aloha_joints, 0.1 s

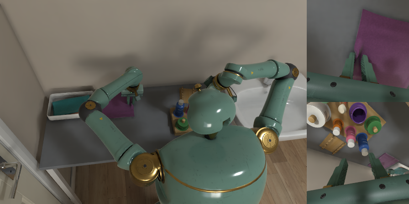R joints 139 43 -75 133 -102 104 -157, 408 -99 221, 32 26 -91, -64 77 0, 48. L joints -63 146 80 90 127 -106 80, 603 191 14, 2 8 -100, 15 99 8, 16. Torso joints 140. Base. Camera -149 337 996, 58 -21 -79, -27 -96 6
[-1.092, 2.546, 1.388, 1.571, 2.210, -1.844, 1.399, 0.14, 2.431, 0.756, -1.304, 2.313, -1.776, 1.808, -2.749, 0.44, 0.140, 0.000, 0.000, 0.000]

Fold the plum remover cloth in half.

[-1.062, 2.544, 1.345, 1.573, 2.216, -1.808, 1.375, 0.11, 2.434, 0.755, -1.303, 2.311, -1.775, 1.810, -2.750, 0.44, 0.139, 0.000, 0.000, 0.000]
